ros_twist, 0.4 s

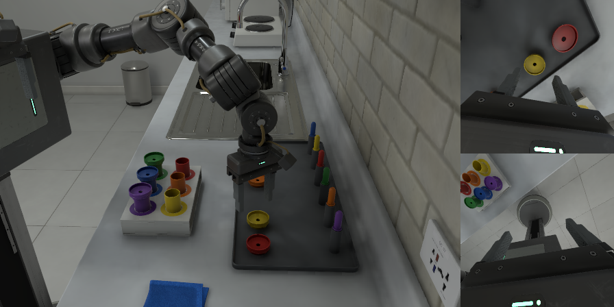R 296 -113 342, 0 0 -100, 0 -100 0, 110. L 654 144 69, -1 0 -100, -57 -82 1, 65. Base. Camera 909 -556 606, -35 80 -49, 92 40 -2

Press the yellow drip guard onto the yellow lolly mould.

right_twist: {linear: {x: 0.000, y: 0.000, z: 0.000}, angular: {x: 0.00, y: 0.00, z: 0.00}}
right_gripper: {position: 0.110}
left_twist: {linear: {x: 0.015, y: 0.006, z: -0.038}, angular: {x: 0.00, y: 0.00, z: 0.00}}
left_gripper: {position: 0.065}
cmd_vel: {linear: {x: 0.000, y: 0.000}, angular: {z: 0.000}}
